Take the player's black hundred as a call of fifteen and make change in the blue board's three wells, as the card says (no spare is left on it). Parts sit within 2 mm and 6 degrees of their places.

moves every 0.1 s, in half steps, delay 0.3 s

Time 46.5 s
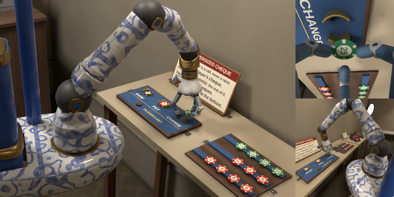C530 R549718599512598483599489506037t500470633i523514633m481511631e504607558

R500506500501500502500
hold
hold
hold
R499506498
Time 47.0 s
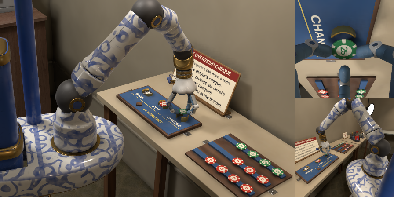C530 R546719602512598484599490511037t500470633i523514633m481511631e503607560

R499514496
R499522496
R499524498
R500522500
R501520502
R500512500
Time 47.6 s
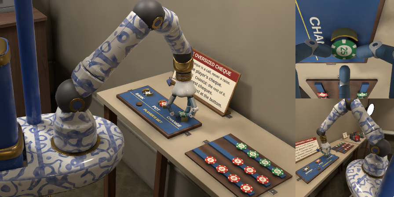C530 R546722601512598483599490511037t500470633i523514633m481511631e504608560

R500506500
hold
hold
hold
Rt500501500i499498499
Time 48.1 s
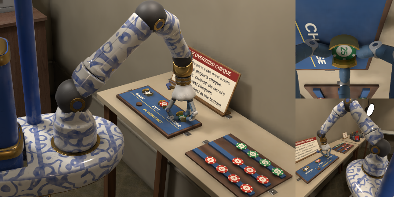C530 R546726601512598484599490511037t500470633i523514633m481511631e505610562

Rt500501500i499500500
Rt500499501i501501500m499501500
Rt500498502i502501500m498501500
Ri503501500m497502500
Rt500496505i506503502m494503500
Rt500497502m492505503
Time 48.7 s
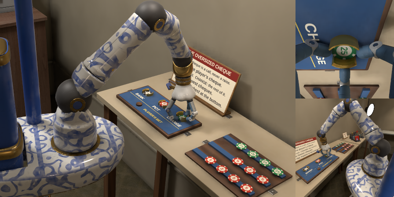C530 R546726601512598484599490511038t500470633i523515633m481511631e505610562

Rt500496502i504502502
Rm495503503
Rt500495501
R499494498t500496500
R500482500t500497499
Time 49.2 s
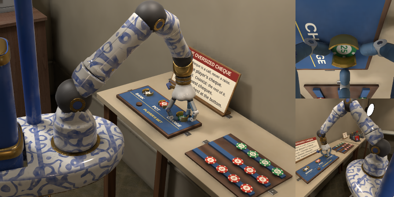C530 R546726601512598484599490511049t500468636i529517635m472516634e505610562

R512468490t500500499
R530462475t500502499
R554468456500498500500t500502500
R573482440500496500500
R582494431499494498500
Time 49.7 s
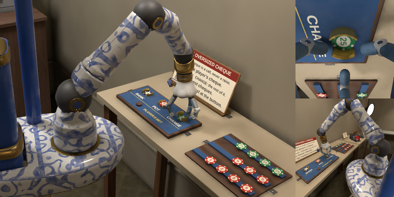C530 R547721600512598484599490511053t500464635i530518636m471517635e504608560

R586500430499494498500i500499500
R586500430e534526459
R586500430500496500500
R588500428500494500500
R588500428499494498500
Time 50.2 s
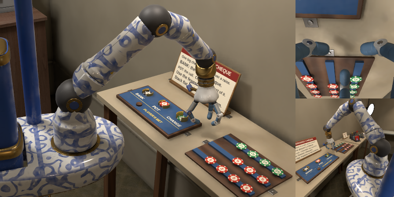C530 R567718584513598484598490515052t500466635i530517636m471517635e508610551

R582506431499494498500
R576512437499494498500
R563518449499494498500
R542520465499496498500
R524518481
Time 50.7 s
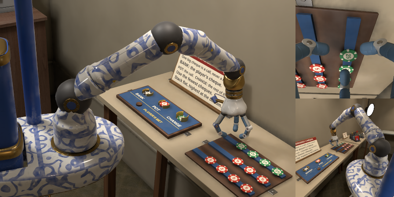C530 R589719566513598485598490520052t500466635i530517636m471517635e517618541

R510512493499498498500
R502508499
hold
hold
hold
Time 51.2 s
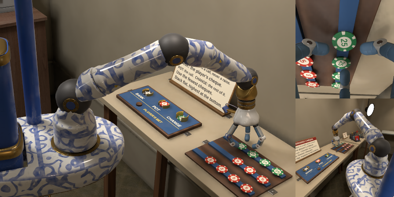C530 R597723559514598485597490523052t500466635i530517636m471517635e522626538

hold
R499510502
R499518502
R499518502
R500510500
hold
R499502498
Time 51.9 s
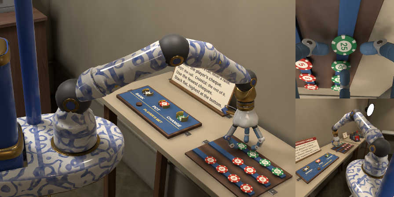C530 R597725559514598484597490523052t500466635i530517636m471517635e523627539

hold
hold
Rt500502498i498499497m502499498
Rt500505498i496498497m504497498
Rt500505498
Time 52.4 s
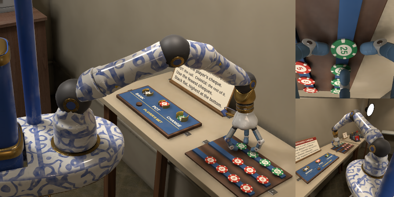C530 R597727559514598485597489523052t500466635i530517635m471517635e523627539

Ri496498499m503498499
Ri495497500m505497500
hold
Rt500498501i499499499m502499499
hold
Rt500504498i497497498m503498498
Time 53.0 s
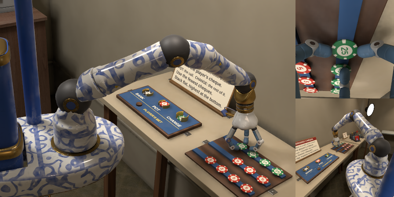C530 R597727559514598485597489523041t500470633i524514633m476513633e523627539

Ri497497499
Ri497497500
R500498500t500502499m502499500
R500492500i497496499
R500480500
